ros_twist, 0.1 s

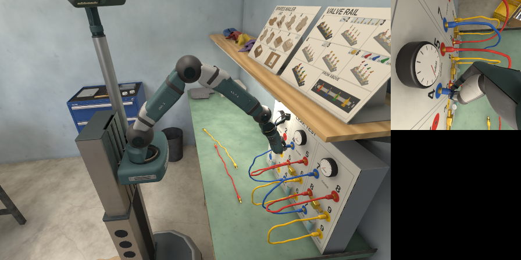R 709 16 301, 68 49 -55, -14 -65 -75, 0, tips 12 35 124, 16 55 126, 6 44 72. Base. Camera 264 -769 909, 3 86 -52, 100 -7 -6

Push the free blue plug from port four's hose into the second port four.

twist: {linear: {x: -0.067, y: -0.021, z: 0.021}, angular: {x: -0.01, y: 0.03, z: -0.09}}
gripper: {position: 0.023}
thumb: {thumb_x: 0.000, thumb_y: 0.000, thumb_z: 0.000}
index: {index_x: 0.006, index_y: 0.033, index_z: -0.007}
middle: {middle_x: 0.000, middle_y: 0.000, middle_z: 0.000}
cmd_vel: {linear: {x: 0.000, y: 0.000}, angular: {z: 0.00}}
